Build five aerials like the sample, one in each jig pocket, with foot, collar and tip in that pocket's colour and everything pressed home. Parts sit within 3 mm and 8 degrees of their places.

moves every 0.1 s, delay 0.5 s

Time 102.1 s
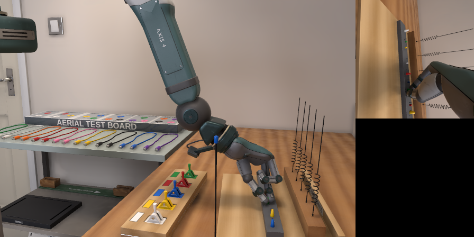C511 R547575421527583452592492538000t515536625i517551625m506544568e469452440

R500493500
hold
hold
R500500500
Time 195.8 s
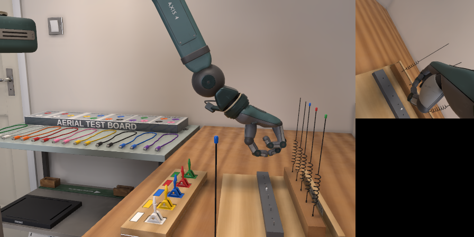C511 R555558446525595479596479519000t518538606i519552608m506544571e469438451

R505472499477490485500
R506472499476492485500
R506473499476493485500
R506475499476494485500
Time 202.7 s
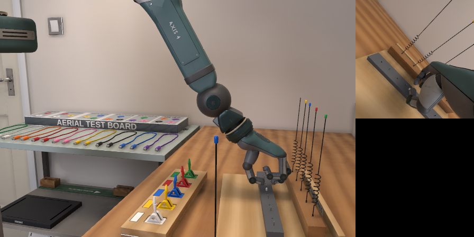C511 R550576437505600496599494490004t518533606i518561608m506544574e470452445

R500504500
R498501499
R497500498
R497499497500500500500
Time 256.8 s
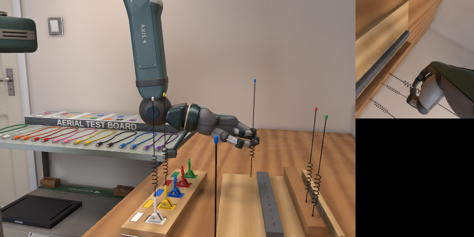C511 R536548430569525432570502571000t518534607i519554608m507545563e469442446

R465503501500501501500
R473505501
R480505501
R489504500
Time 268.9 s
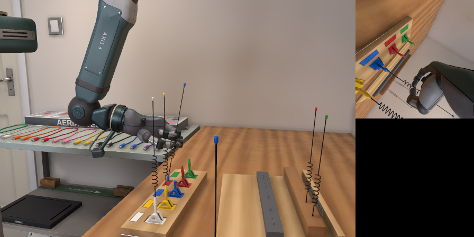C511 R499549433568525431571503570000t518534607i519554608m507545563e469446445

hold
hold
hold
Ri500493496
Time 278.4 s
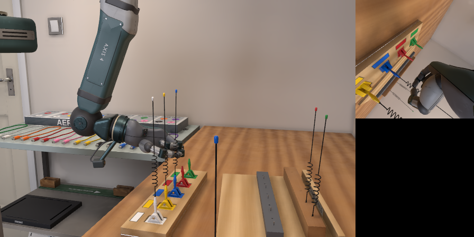C511 R500556433568522430570508571000t515535607i519554609m507545563e470452445

Rt503508496i502491494
Rt499500500i500501500
Rt499498500i499502500
Rt500495500i499504499
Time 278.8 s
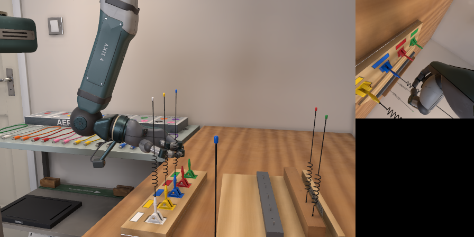C511 R500556433568522430570508571000t515535606i519554609m507545563e470452445

Rt500488499i498514498m500499503
Rt501489499i498515499m500500506
Rt501496500i498510500m500500506
Ri499503500m499500506
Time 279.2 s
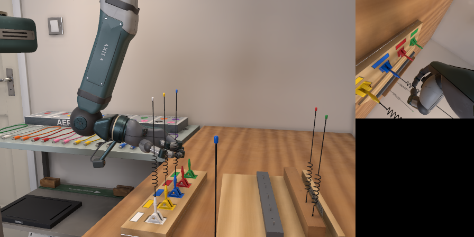C511 R500556433568522430570509571001t515534607i519555609m507545563e470453445

Rm499499505
Rt501501500m500499504
R496499504500499500500
R489498511500498500500
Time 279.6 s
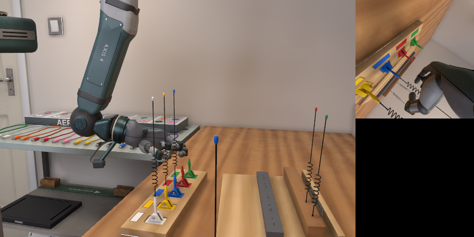C511 R500556433568522430570509571019t516523606i517570608m507544568e470453445

R487498521501495501500
R492498530503493501500
R505498535505492502500
R521499535506493504500
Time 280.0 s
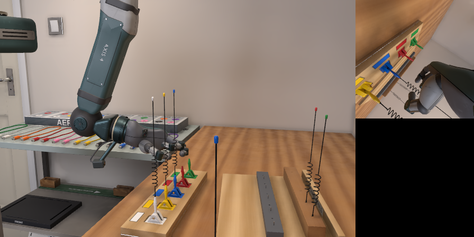C511 R499556434568522431570509571017t517525606i517570608m506543574e470453446

R536500524507496505500
R547500507507501505500
R553499496507503505500
R554498493507504505500
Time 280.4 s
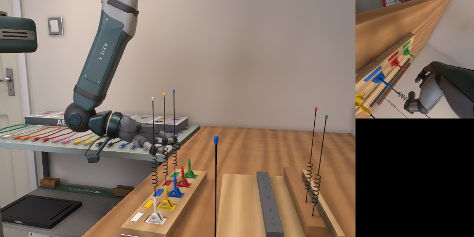C511 R497555446574526438563507578017t517525606i517570608m506543574e470452454

R554498493507504504500
R553499493507504504500
R553499492507504505500
R554499492507504505500
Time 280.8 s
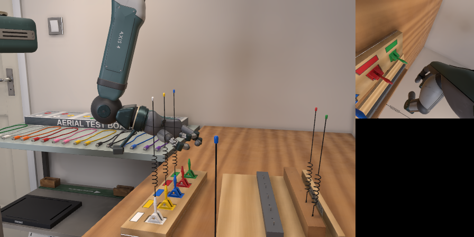C511 R516556450572537442562503579017t517525606i517570608m506543574e470443457

R552500489507505504500
R550501484508506504500
R539503473508508505500
R524505461508510505500
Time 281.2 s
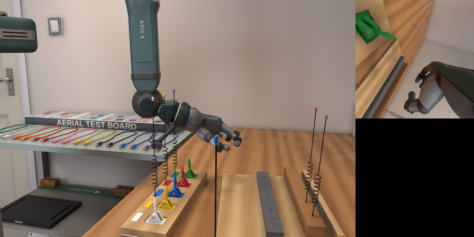C511 R539556446565548441567500574017t517525606i517570608m506543574e470441455

R511507454507511504500
R503507452506511503500
R503505458504509502500
R508502469502506501500
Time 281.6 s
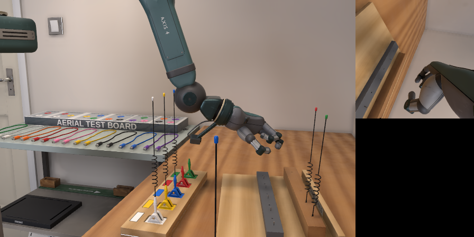C511 R560557438556558441574497567017t517525606i517570608m506543574e470445451

R508501482
R504500493500501500500
hold
hold
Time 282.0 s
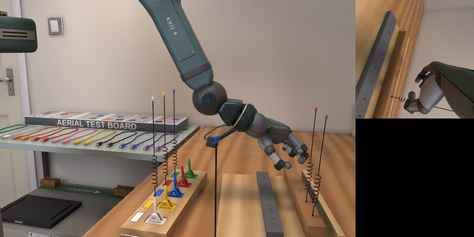C511 R563560419544566439583495555017t517525606i517570608m506543574e469450441

R501500497t501504500i501495500
R503500495
R503500495500501500500i500495500
Rt500502500i500495500
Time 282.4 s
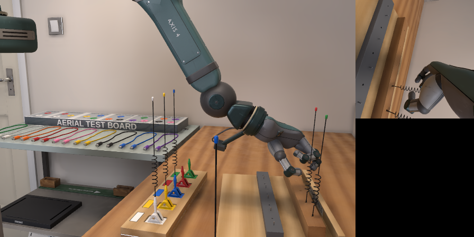C511 R565560414542567439585495552017t517525606i517570608m506543574e469452439

Rt500502500i501495500
Rt500502500i501495500
Rt500503500i501495500
Rt500503500i500495500
Rt500504500i500495500
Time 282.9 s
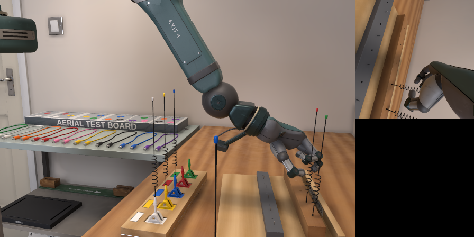C511 R566560412541567438585495552010t518529606i518564608m507543574e468453439

Rt500504500i500495500
R499500499t500499500i500497500
R498500499t500501498i500498498
R497500499t501504497i501497497m500500497
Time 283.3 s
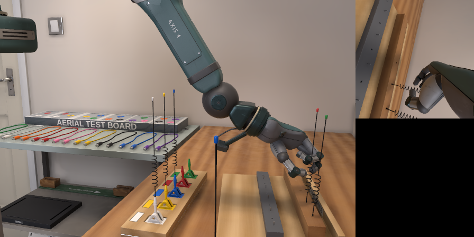C511 R566560412541567438585495552004t518532607i519558608m507543574e468453439

R497500500i501497497
R498498500t500505498i501495498m500500497
R499495500m500500497
R500492500m500500497
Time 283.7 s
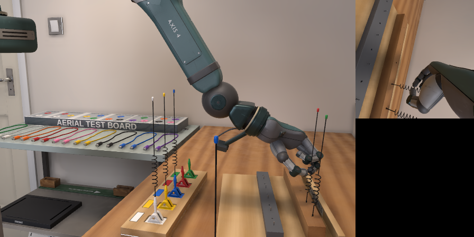C511 R566560412541567438585495552001t518533607i519554609m507543574e468453439

R500489500i501495497m500500497
R499488500
R499488500m500500497
R500488500
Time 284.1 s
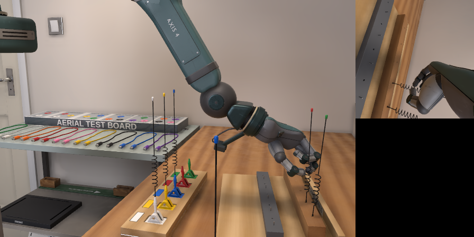C511 R565559412541567438586495552000t518534607i519555608m507543570e468451438

R500491500
R500495500m500501498
hold
hold
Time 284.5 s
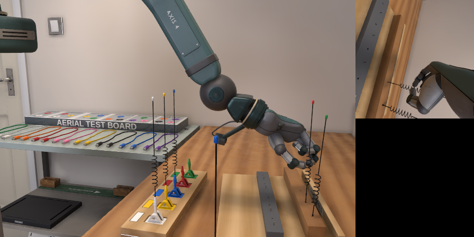C511 R565555412541567438585495552000t518534607i519555608m507543567e468446438

R492492504m500501499
R483484510500499500500
R473478516499498499500
R465478520499497499500
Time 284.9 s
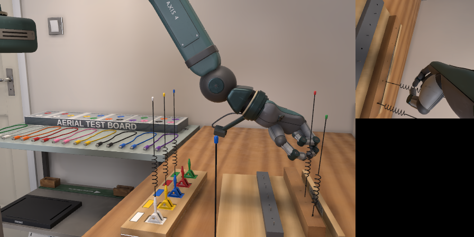C511 R565551412541567438585495552001t518534607i519555608m507544564e468444439

R460480523499497500500
R457483525499497500500
R455487526500497500500
R455491526500496500500
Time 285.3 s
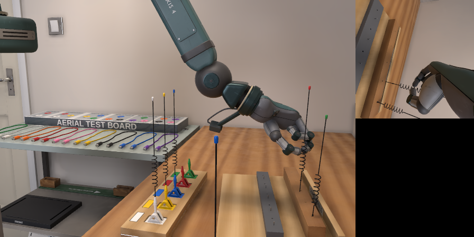C511 R560547415542567438585495553001t518534607i519555608m507545563e467434440

R455496526499496500500
R454500526499496500500
R455507526499495499500
R458514525499495499500
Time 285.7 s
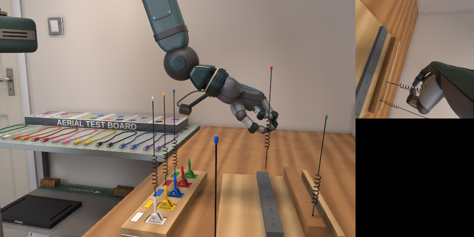C511 R542539426546565440582495557001t518534607i519555608m507545563e463419445

R463516522500496500500
R468514518500496500500
R474511515500497500500
R480508511500497500500
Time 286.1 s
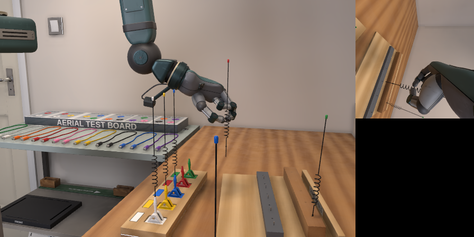C511 R522537437550564442578495562001t518534607i519555608m507545563e461415450

R490504506
R497501502
hold
hold
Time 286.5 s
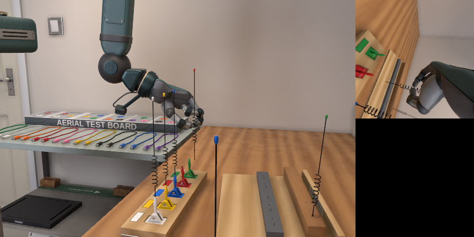C511 R507543446554564445574495567001t518534607i519555608m507545563e464420454

R500501500
R500502499
R500503499
R499503499
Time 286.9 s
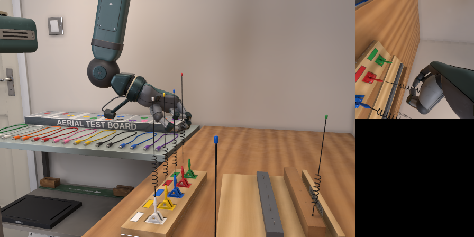C511 R503545449555564446573494568001t518534607i519555608m507545563e465422455

R499503499
R500503500
R500503500
R500503500
hold
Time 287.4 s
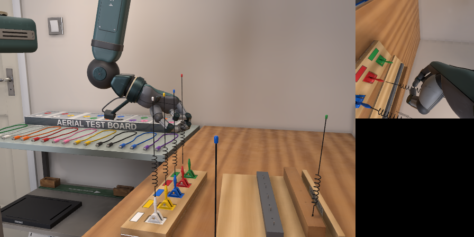C511 R503546448555564446573494568001t518534607i519555608m507545563e465423455

hold
hold
R500501500t501507496i501492495
R500502500t501509495i501491494
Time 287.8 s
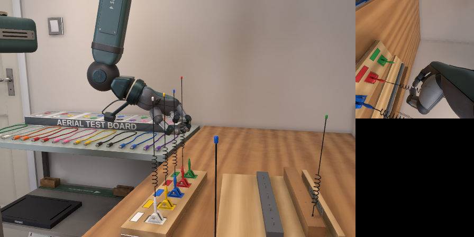C511 R503547448555564446573494568001t518534607i519555608m507545563e466424455

R500502500i502490494
R500503500
hold
R501503500
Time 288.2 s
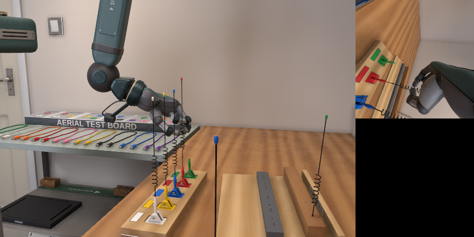C511 R503547448555564446573495568001t518534607i519555608m507545563e466425455

R501501499
R500499500
hold
hold
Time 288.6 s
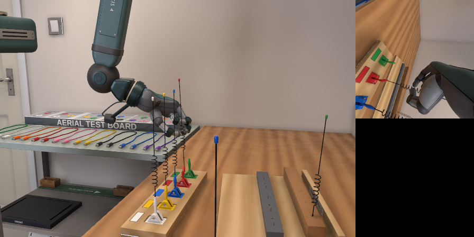C511 R503548448555564446573494568001t518534607i519555608m507545563e466425455

R500500500
R500501500
R500503500
R500505500
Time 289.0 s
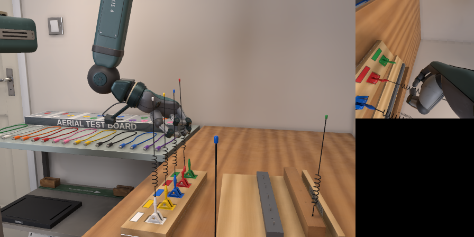C511 R503548448555564446573494568001t518534607i519555608m507545563e466425455

R500505500
R500504500
R500503500
R500502500
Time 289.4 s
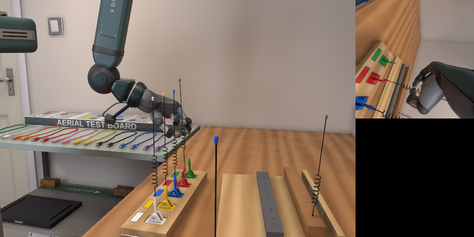C511 R503548449555564446573494568001t518534607i519555608m507545563e466426455

hold
hold
hold
R500496500t501508496i501492495
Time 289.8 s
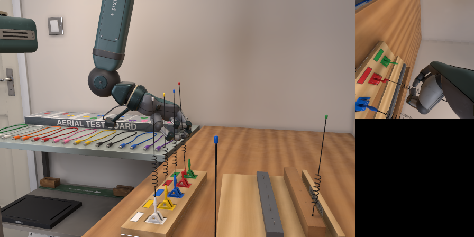C511 R503551449555564446573494568001t518534607i519555608m507545563e467428455

R500492500t501507496
R499491500i502493496
R499491500499500501500t500506496i501494496
R500494501496497503500t500506497
R500498501493496505500t500505497i501494497
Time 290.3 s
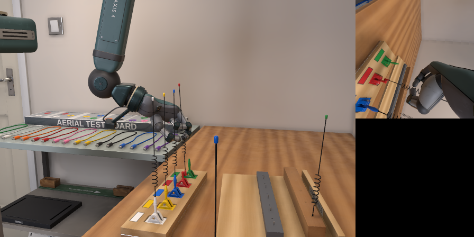C511 R503551449555564446573494568001t518534607i519555608m507545563e467427455

R499500501495497504500
Ri501495497
hold
hold
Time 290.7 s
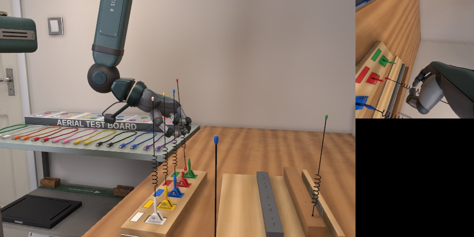C511 R503547449555564446572496569001t518534607i519555608m507545563e465423455

hold
hold
R500500500497498503500
R500500500495496506500
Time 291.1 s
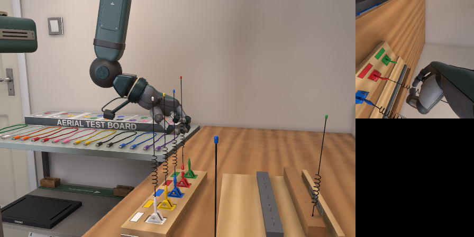C511 R503547449554563444570503572001t518533607i519554608m507545563e465422455

R500499501496497504500
hold
R500500500
hold
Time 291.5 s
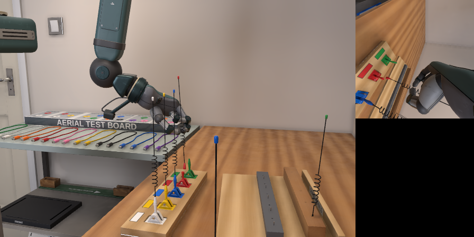C511 R503547449554563444569504572001t518534607i519555608m507545563e464421456

Rt500506497i501494497
R500501500t500509495i502491495
R500502500
R500503499t501511494i502490494
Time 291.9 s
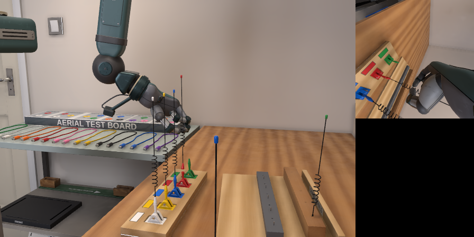C511 R503547449553563443566511574001t518533607i519555608m507545563e464419456

R499503499t501511494
R499502500
R500502500
R500504500
R500506500
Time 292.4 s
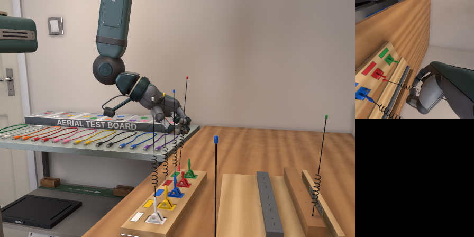C511 R503547449553563443566511574001t518534607i520554608m507545563e464420456

R500506500
R500505500
R500504500
R500504500
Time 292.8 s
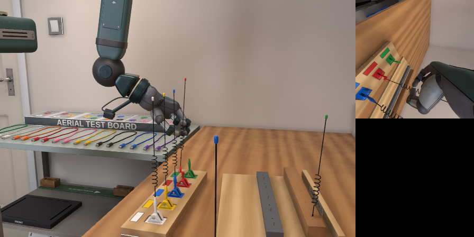C511 R503549449553563443567511574001t518534607i520554608m507545563e465421456

hold
hold
hold
R500495500t501510495i501491495
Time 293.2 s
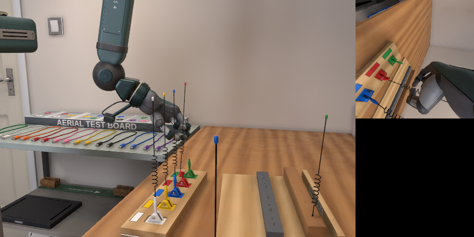C511 R503551449553563443567511574001t518534607i520554608m507545563e465424456

R500490500t501509495i501492496
R500489500t501508495i501493496
R500490500t501507496i501493496
R500493500503502497500
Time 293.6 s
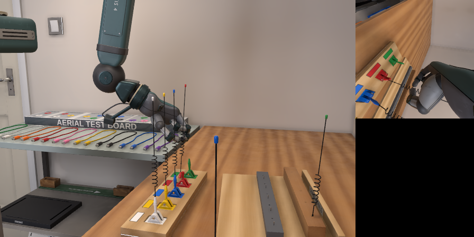C511 R503552449553563443567511574001t518534607i520554608m507545563e466424456

R500497500505503493500i501494496
R500500500503502495500
R500500500501501498500i501494497
Rt500506497
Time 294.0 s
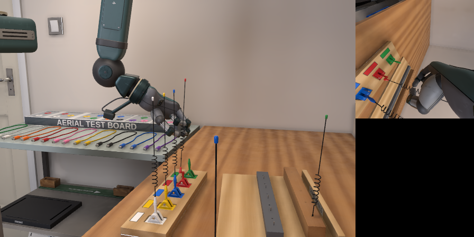C511 R503547449553563443567510574001t518533607i519554609m507545563e464420456

hold
hold
R500501500497498503500
R500501500495496506500
